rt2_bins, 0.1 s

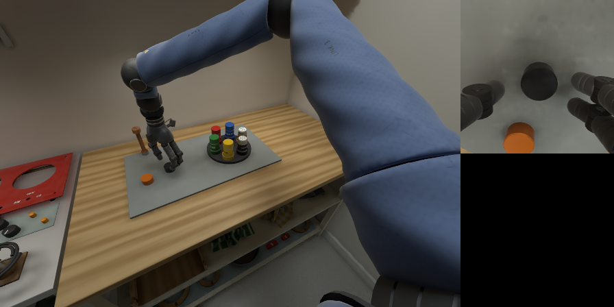R 762 57 924, 0 0 -100, -76 -64 0, 69, tips 0 -47 176, 15 45 178, -15 45 178. Base. Camera 139 -29 1434, 73 -23 -64, -30 -95 0

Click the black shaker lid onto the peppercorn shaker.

0 128 128 124 128 128 128 153 128 135 128 128 122 128 128 121 128 128 128 128
